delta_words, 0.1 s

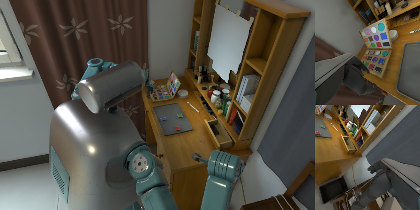R 242 651 389, 0 100 0, 76 0 65, 96, tips 15 -12 123, 21 106 124, 4 106 125. L -44 807 1081, 0 100 0, -30 0 -95, 22, tips 14 -21 124, 15 -73 126, 6 -43 74. Base. Camera 877, 0 64 77, 100 0 0

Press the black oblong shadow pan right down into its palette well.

R right 0 L left 20 up 42 tipaway 0 open 1t500500500i500500500m500500499 B500500500
